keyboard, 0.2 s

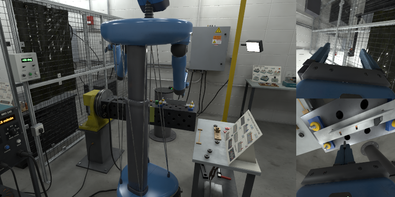R 356 518 1714, 3 100 3, -89 1 45, 5. L -400 121 1967, -42 42 80, -89 0 -46, 94. Base. Camera 791, 0 31 95, 100 -1 0

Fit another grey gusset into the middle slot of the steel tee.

R> a39 f20 k1 q6 x5
